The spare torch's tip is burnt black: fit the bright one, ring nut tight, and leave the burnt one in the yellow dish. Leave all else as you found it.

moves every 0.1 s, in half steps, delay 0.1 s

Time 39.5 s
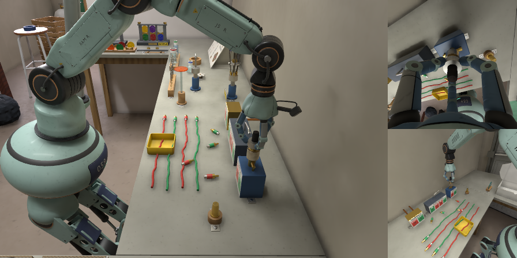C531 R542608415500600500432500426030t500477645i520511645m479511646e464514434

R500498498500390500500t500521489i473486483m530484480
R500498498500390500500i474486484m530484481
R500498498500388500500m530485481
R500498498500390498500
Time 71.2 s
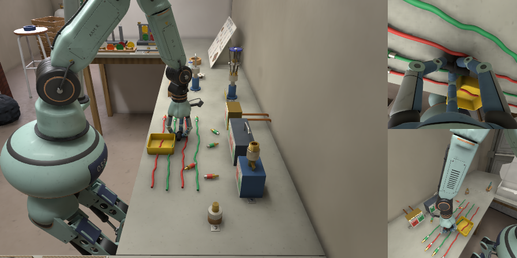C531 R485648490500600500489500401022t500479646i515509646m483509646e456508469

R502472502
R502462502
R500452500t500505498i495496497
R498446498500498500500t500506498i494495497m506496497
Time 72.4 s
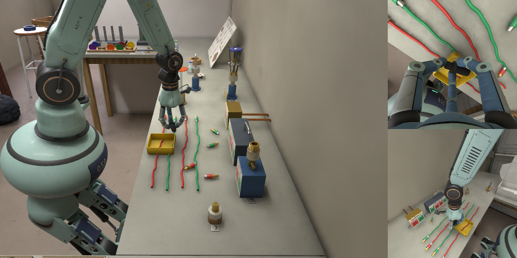C531 R477634481500600500532500405021t500479646i515508646m484509646e441496460

R474500474500466502500
R476500474500466500500
R474500474500468500500
R476500476498468500500
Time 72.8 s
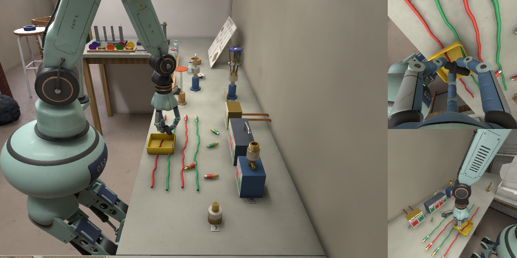C531 R471634475500600500555500417021t500479646i515509646m484509646e438494457

R478500477498470500500
R483502483500476500500
R491500491500486500500
R498500496
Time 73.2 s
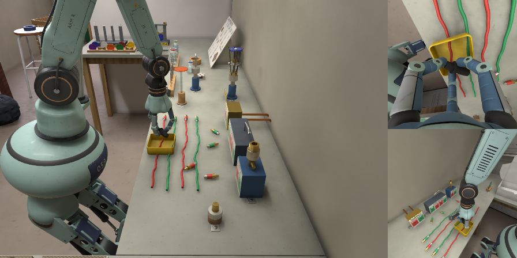C531 R467635471500600500569500428021t500479646i515509646m484509646e436493456

Ri494494497m506495497
hold
R500498500
hold
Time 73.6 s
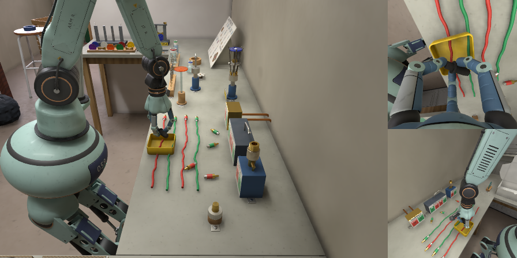C531 R467635471500600500569500428022t500479646i515508646m484509646e436493456

hold
hold
R500516500
R500532500
R500538500
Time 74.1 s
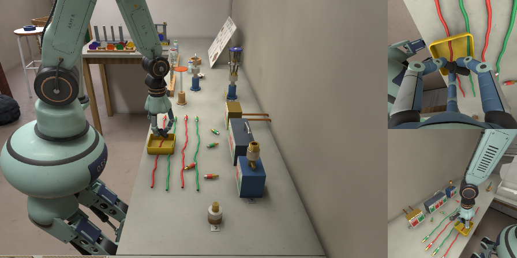C531 R467637471500600500569500428022t500479646i515508646m484509646e440495457

R500540500
R498534498
R500524500
R500520500
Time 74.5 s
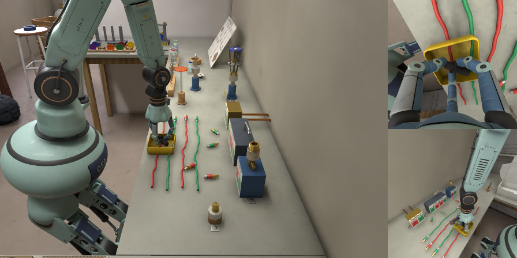C531 R467645471500600499569500428022t500479646i515508646m484509646e448500459

R498516500
R500508500502500500500
R500502500
hold
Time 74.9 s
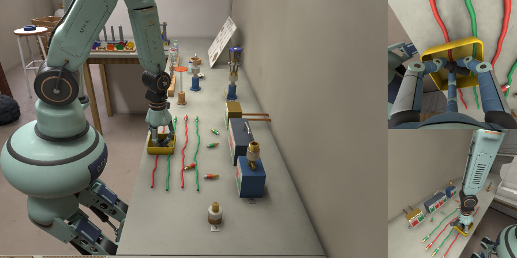C531 R467648471500600500569500428022t500479646i515508646m484509646e450501460

hold
Rt500503499i497497499m503497499
Rt500501500i499500500m501500500
Rt500498500i502501500m498501500
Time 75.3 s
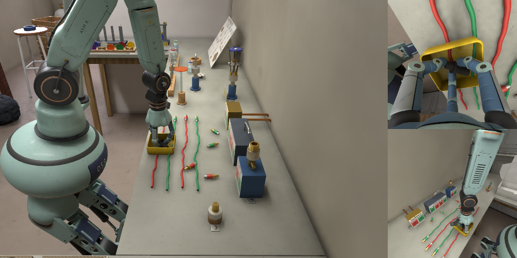C531 R467648471500600500569500428023t500479646i516509647m483509646e450501460

Rt500496500i503502500m497502500
hold
Rt500499500i504502500m497501500
Rm498501500
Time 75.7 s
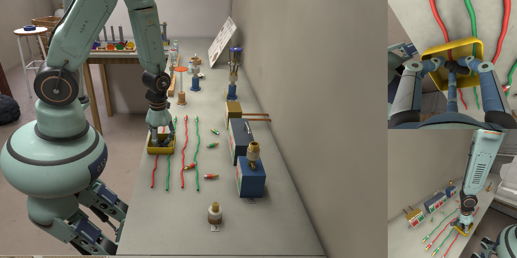C531 R467648471500600500569500428030t500475646i519511647m480511646e450501460

Ri503502500m498501500
hold
R500498500t500499500
R500488500
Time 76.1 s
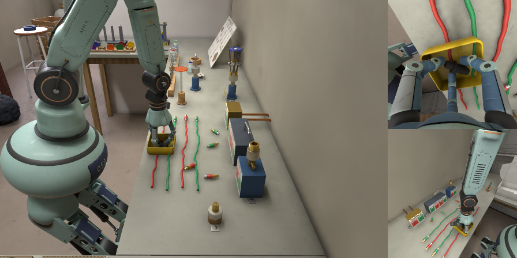C531 R467648471500600500569500428033t500475646i522512647m479512646e450501460

R500472500
R500458500
R500452500
R511452489498514500500
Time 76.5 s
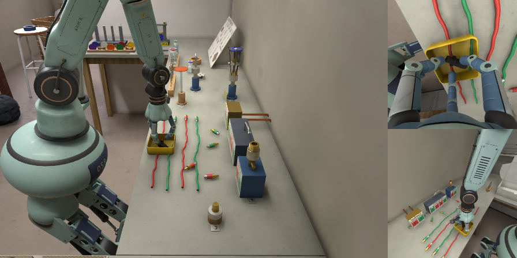C531 R467639471500600500569500428034t500475646i522512647m478512646e441496457

R528460474498542500500
R541474459500564500500
R549492451500574500500
R555502448500580500500
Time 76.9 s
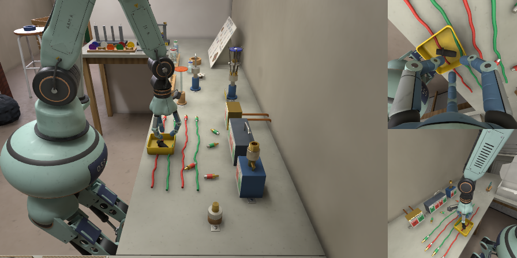C531 R475634463500600500533500406034t500475646i522512647m478512646e438494453

R555504446500584500500
R553506446498582500500
R553506448498580500500
R553506448498580500500
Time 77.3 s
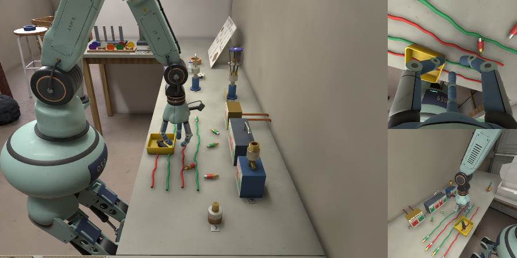C531 R487635452499600501471500404034t500475646i522513647m478512646e445497448

R551506449498578498500
R543504455500570498500
R534502468500552500500
R521502481498532500500
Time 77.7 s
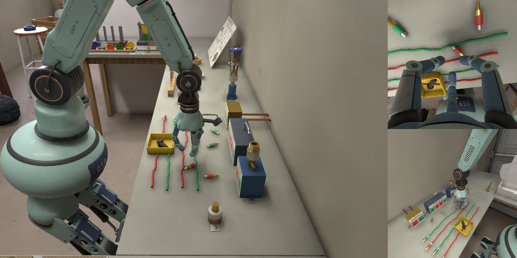C531 R497635442500600501427500432034t500475646i522513647m478512646e450501445

hold
R502500500500502498500
hold
hold
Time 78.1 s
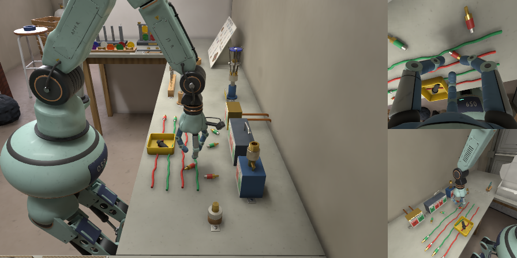C531 R498636441500600500423500436034t500475646i522513647m478512646e451501444

hold
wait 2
R500522500500502500500t500498500i501501500m498501500
R502542498500504500500
R502548498
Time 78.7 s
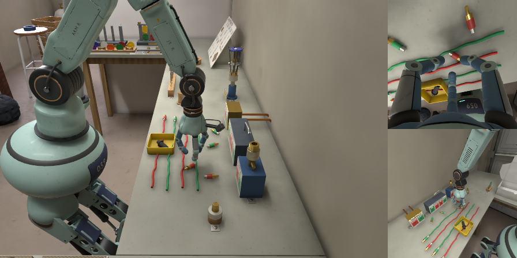C531 R498640441500600500423500437036t500473646i523513647m477513646e454504444

R502546500500502500500
R500538500
R500528500
R498516500
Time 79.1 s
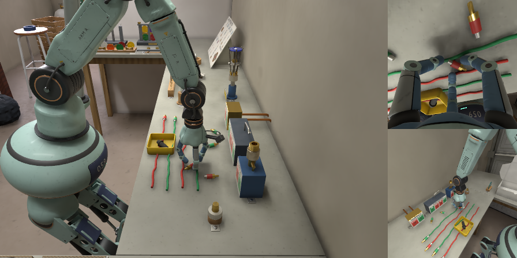C531 R499649441500600500422500437037t500473646i523513647m477513646e460509443

hold
hold
R500500500
Rt500505500i495497500m504498500
hold
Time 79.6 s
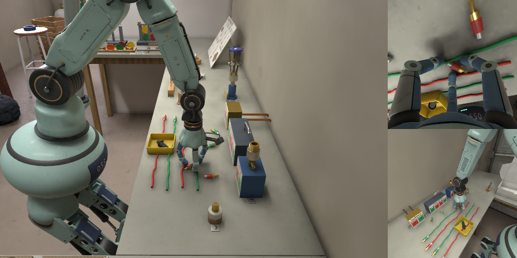C531 R499649441500600500422500437037t500473646i523513647m477513646e461509443

Rt500505500i495497500m504498500
Rt500505500i495497499m504498500
Rt500505500i495497499m504498500
Rt500505500i495497500m504498500
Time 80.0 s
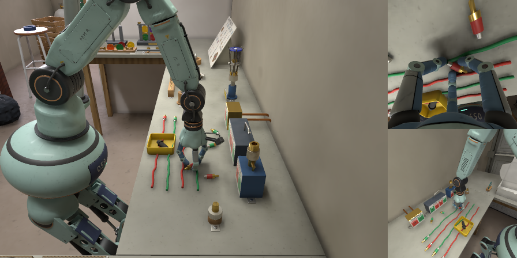C531 R499649441500600500422500437024t500480646i516510647m482510647e461509443

Rt500505500i496498500m504498500
Rt500505500i496498500m504498500
Rt500501499i497498498m503498498
Rt500504497i493496496m507496496
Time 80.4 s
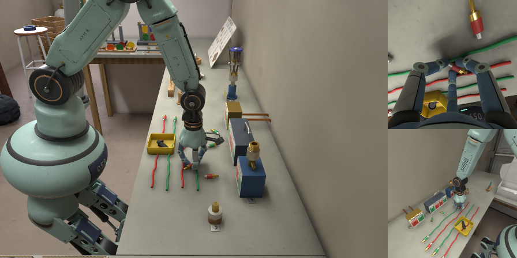C531 R499649441500600500422500437016t500485647i514508647m484509647e461509443

Rt500505497i491495495m509495495
Rm508497496
hold
hold
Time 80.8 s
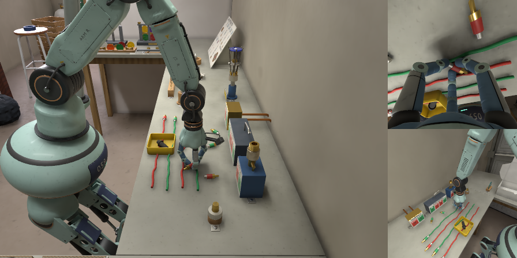C531 R499649441500600500422500437014t500485646i513507646m485508646e461509443

R500498500
R500494500500498500500
R498496504500482500500
R496498506500462500500m507498497
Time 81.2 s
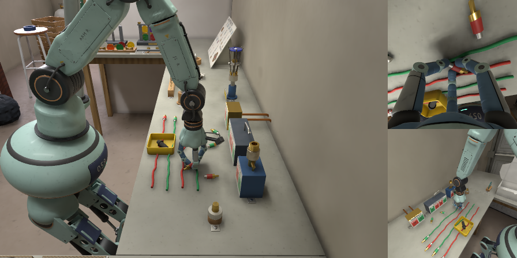C531 R498649441500600500424500436013t500486646i513507646m486508645e460509444

R493500509500442500500
R491500511500428500500
R489500509500420500500
R489500509500414500500
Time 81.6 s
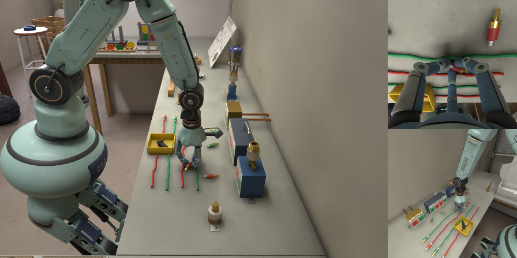C531 R497649443500600500461500408013t500486645i513507646m486508645e459508445

R486500507500408500500
R486498505500410500500i491497495
R486500505500410500500m507499497
R486500503500408500500
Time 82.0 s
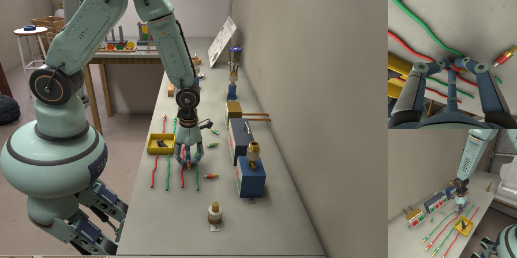C531 R494648444500600500528500404013t500486645i512506646m486508645e458507445

R490500501500410500500
R490500499500410500500
R490500497500410500500i491498496
R492500497500408500500
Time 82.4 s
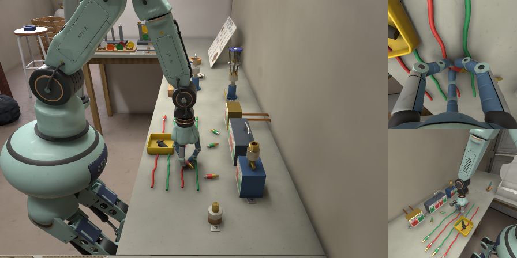C531 R491649444500600500583500444013t500486645i512506646m486508646e457507445

R496500496500412500500
R496500494500412502500t500502499m508498497
R498500494500416502500
R500500496500424500500
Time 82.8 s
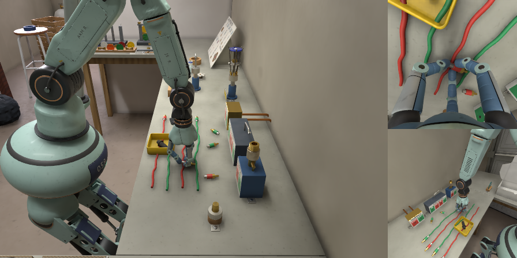C531 R490649443500600500600500508013t500486645i512507646m486508646e457506445

R502500498500436500500
R502500498500452500500
R500502498500472500500
R500504500
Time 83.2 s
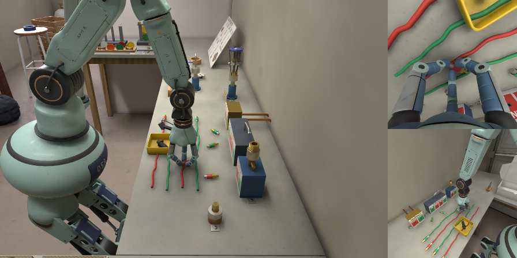C531 R490649443500600500587500549013t500486645i512507646m486508646e457507444

R500504500
hold
hold
Rt500502499i493498497m506499497
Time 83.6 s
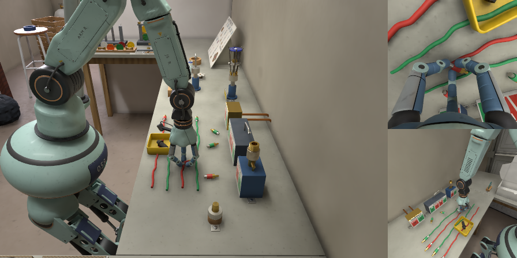C531 R490649443500600500586500551013t500486645i512507646m486508646e458507444

Rt500501500i498499499m502500499
Rt500499500i501501500m499501500
Rt500497500i503502500m497502500
Rt500495500i504503500m496502500
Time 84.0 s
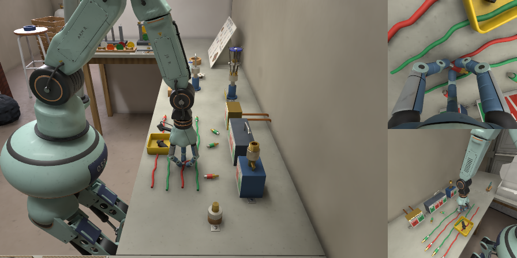C531 R490649443500600500586500551015t500485646i513507646m484509646e458507444

Rt500493500i507505500m494504500
Rt500494501i506504501m497502501
Rt500496501
R500496500
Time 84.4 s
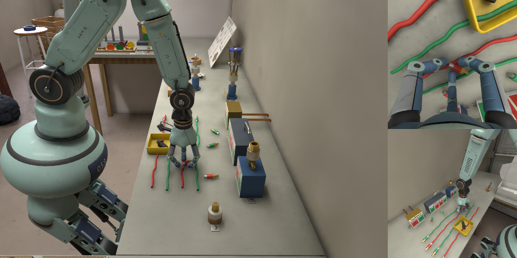C531 R490649443500600500586500551029t500478646i520511646m479512646e458507444

R500478500t500499500
R500458500t500499500
R500446500
R502442496500498500500
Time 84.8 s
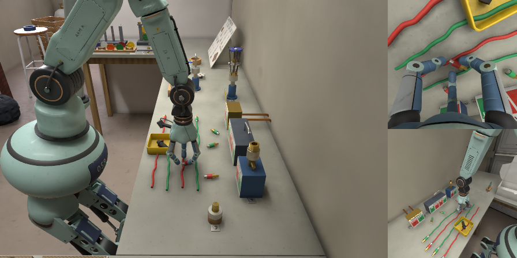C531 R490643443500600500586500551031t500477646i520512646m480512647e451502445

R509446477500490500500
R517454455500480500500
R524472440500474500500
R528488432500472500500
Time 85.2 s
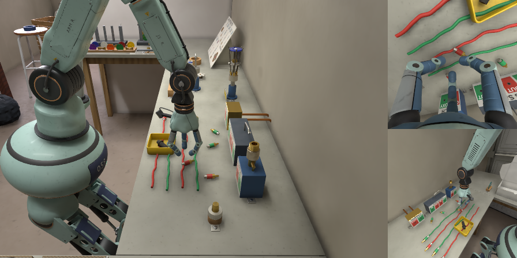C531 R493632436500600500581500559031t500476647i520512647m480512647e445498442

R527496428500472500500
R527496428498470500500
R527496428498470500500
R525496430498472500500
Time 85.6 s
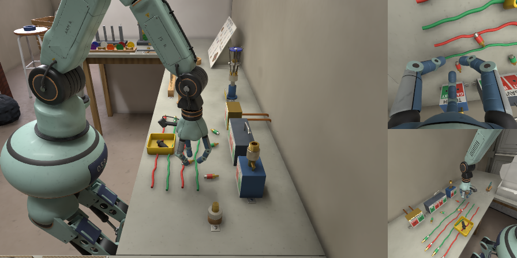C531 R499630421500600500565500576031t500476647i520512647m480512647e448501436

R527496428500470500500
R527496430500470500500
R525496430498470498500
R525498430498470498500
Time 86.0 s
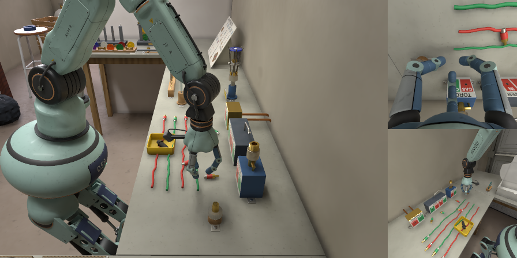C531 R505629405500600501547500588031t500476647i520512647m480512647e452505429

R527498430498470500500
R527498430500472500500
R526502432500472500500
R522508442498476498500
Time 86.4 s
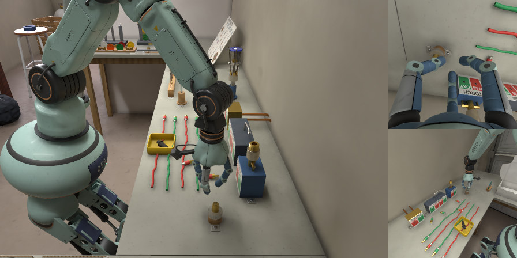C531 R511629390500600501526499597031t500476647i520512647m480512647e456510422

R514522463498484498500
R505534484
R502538498
R500536502500500500500
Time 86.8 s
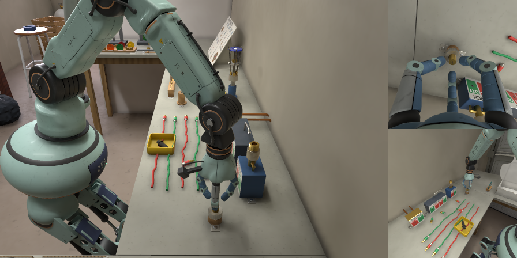C531 R513634383500600500516500599031t500476647i520512647m480512647e459516418

R500522502
R500506500
hold
hold
Rt500505500i496497500m504498500
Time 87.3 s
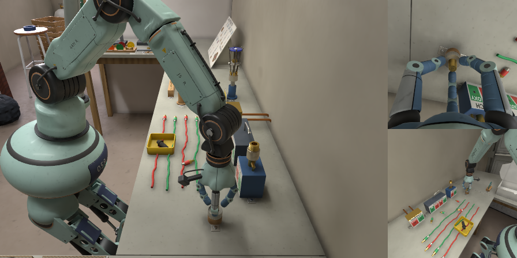C531 R513638383500600500516500599031t500476647i520512647m480512647e461517417

hold
Rt500505500i496497500m504498500
Rt500505500i496498500m504498500
Rt500503499i495498498m504497498
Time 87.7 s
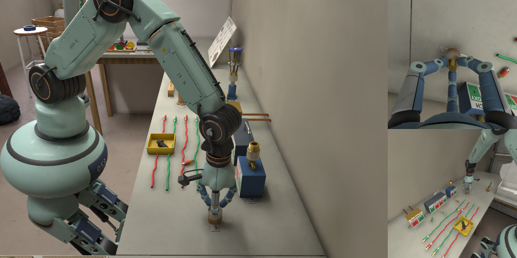C531 R513638383500600500516500599020t500483647i516509647m484509647e461517417

Rt500513494i483490491m517490491
Rt500504499i495497498m505497498
Rt500511495i486492493m514493493
Rt500519489i476487484m524487484
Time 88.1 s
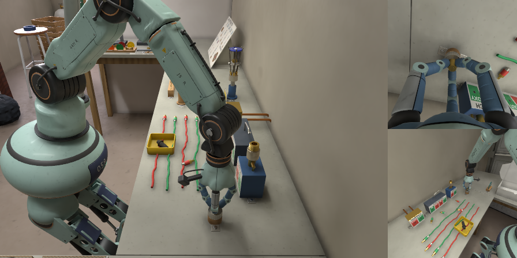C531 R513638383500600500516500599013t500486646i513507646m487507646e461517417

Rt500520488i475486482m525486482
R500496500t500517490i478488485m522488485
R500480500t500515492i480489487m520489487
R500460500
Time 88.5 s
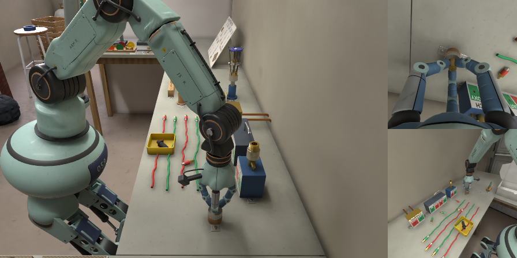C531 R513637383500600500516500599012t500487645i512507645m487507645e460516418

R502440502500494500500t500514493i481490488m519489488
R506430506500484500500m519490488
R511430509500476500500m518490488
R511436513500472500500t500513493i482491489m518491489
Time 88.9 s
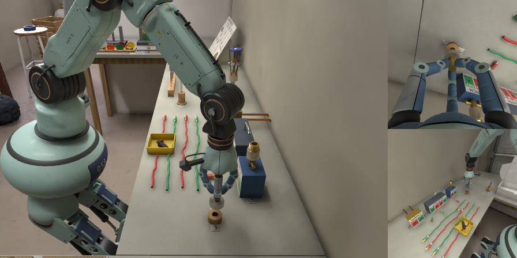C531 R515623384500600500505500600012t500486645i512507645m487507645e455510421

R511442513500470500500i483491489m517491489
R513442511500470500500t500512494i483491490m516491490
R513446513500470500500i483492490
R513450515500468500500
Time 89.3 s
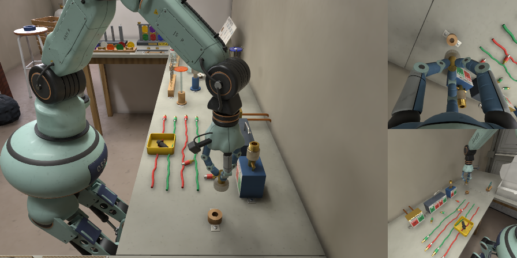C531 R517610387501600500482500598012t500486646i512507646m487507645e452506425

R515454517500468502500i484492490
R517456519500470502500m516492491
R519460521500470500500
R522462523500470500500
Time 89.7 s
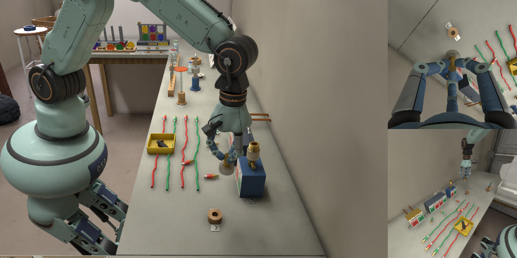C531 R521601391500600500460500591012t500486646i512507645m487507646e450504428

R524468526502470500500
R526474528502470500500
R528478530500470500500t500511494i485492491m515492491
R530482532500470500500
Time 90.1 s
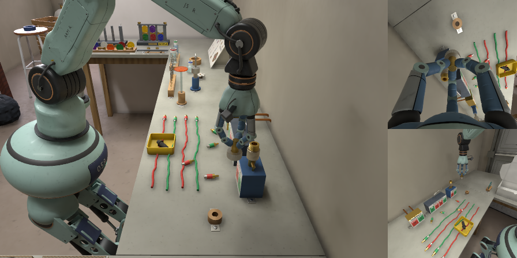C531 R526594397500600500440500580012t500486646i512507646m487507646e452504430

R532488536500468500500
R535492538500470498500
R537498542500470500500
R537500542500470500500
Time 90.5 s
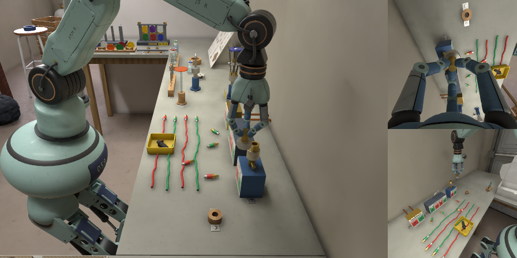C531 R534593406500600500422500563012t500486646i513507646m487507646e455507432

R539504544502470500500
R535508540502472500500
R526516528500480498500
R515520517500488498500
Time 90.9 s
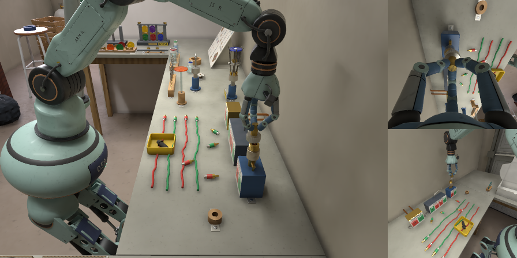C531 R541595414500600500411500546012t500486646i513507646m487507646e460511435

R507512508i484492490m516492490
R502504504500498500500
hold
hold
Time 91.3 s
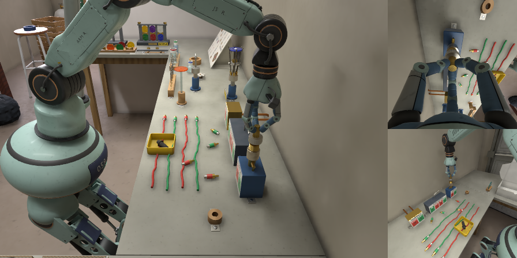C531 R542597415500600500410500544012t500486646i513507645m487507645e461511435

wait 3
R498500500
R498502500
R498504500
R500506500
R500508500
